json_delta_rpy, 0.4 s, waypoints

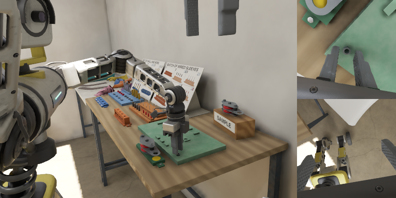R 398 -243 1310, 0 0 -100, 0 -100 0, 110. L 458 167 885, 0 0 -100, 74 67 0, 25. Base. Camera 246 -583 1308, 15 95 -27, 98 -18 -9

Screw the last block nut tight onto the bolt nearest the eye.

{"right": {"position": {"x": 0.2, "y": 0.3, "z": -0.1}}, "left": {"position": {"x": 0.4, "y": 2.0, "z": -14.0}, "rotation": {"roll": 0.0, "pitch": -0.1, "yaw": -0.3}}}
